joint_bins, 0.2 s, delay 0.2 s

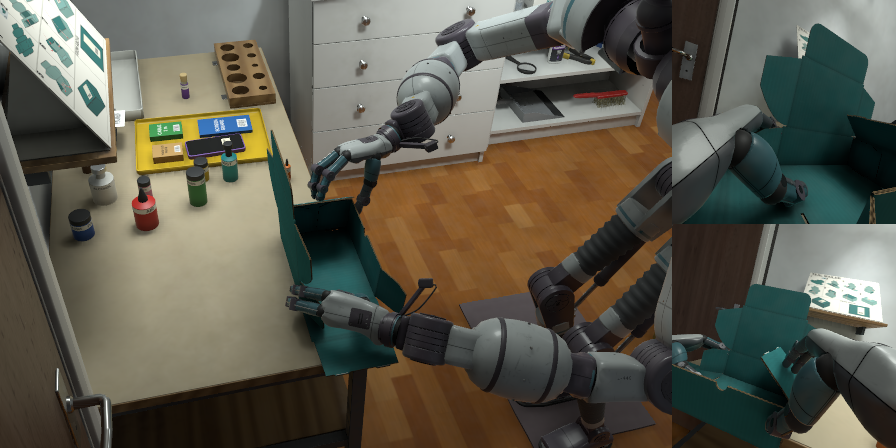R joints 57 54 -51 125 -3 -41 82, 701 -112 899, 49 42 -76, 83 4 56, 86, tips 21 4 153, 30 111 154, 6 110 154. L joints 44 30 -22 96 78 -26 5, 794 103 830, 26 -81 -53, -90 -2 -43, 79, tips 33 -12 154, 29 -114 154, 6 -111 154. Torso joints 431. Base. Camera 1041 1092 1913, -20 -73 -66, -97 25 2

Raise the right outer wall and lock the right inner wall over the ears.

153 129 112 114 199 132 85 173 128 129 128 128 128 128 128 128 128 128 128 128 128 127 128 129 187 128 128 128 128 128 128 128 128 128 127 128 128 128
